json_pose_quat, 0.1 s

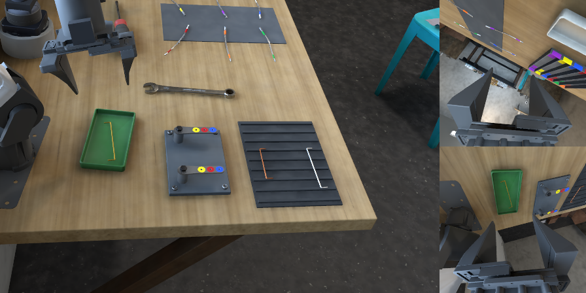R 190 -233 114, 24 -28 -93, 96 24 17, 75. L 297 306 121, 72 -11 -68, -16 94 -31, 75. Camera 327 -834 600, 7 71 -70, 99 2 12
{"right": {"position": [0.190, -0.233, 0.114], "rotation": [0.185, 0.615, 0.766, -0.036], "gripper": 0.075}, "left": {"position": [0.297, 0.306, 0.121], "rotation": [0.381, -0.136, 0.907, -0.116], "gripper": 0.075}}

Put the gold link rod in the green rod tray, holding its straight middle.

{"done": true}
